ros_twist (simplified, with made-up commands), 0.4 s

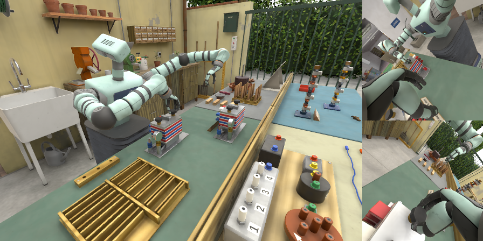R 454 53 175, 0 0 -100, 18 98 0, 27, tips 11 19 104, 20 60 105, 4 59 105. L 499 435 252, 0 0 -100, 26 97 0, 48, tips 13 -9 104, 20 -70 105, 5 -70 105. Base. Camera 989 -634 537, -52 74 -44, 83 56 -3

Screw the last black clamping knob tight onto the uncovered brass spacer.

right_twist: {linear: {x: 0.001, y: 0.002, z: -0.001}, angular: {x: 0.02, y: -0.01, z: -0.24}}
right_gripper: {position: 0.013}
right_thumb: {thumb_x: 0.000, thumb_y: 0.000, thumb_z: 0.000}
right_index: {index_x: 0.000, index_y: 0.000, index_z: 0.000}
right_middle: {middle_x: 0.000, middle_y: 0.000, middle_z: 0.000}
left_twist: {linear: {x: 0.001, y: 0.001, z: -0.001}, angular: {x: 0.00, y: 0.00, z: 0.00}}
left_gripper: {position: 0.048}
left_thumb: {thumb_x: 0.000, thumb_y: 0.000, thumb_z: 0.000}
left_index: {index_x: 0.000, index_y: 0.000, index_z: 0.000}
left_middle: {middle_x: 0.000, middle_y: 0.000, middle_z: 0.000}
cmd_vel: {linear: {x: 0.000, y: 0.000}, angular: {z: 0.000}}
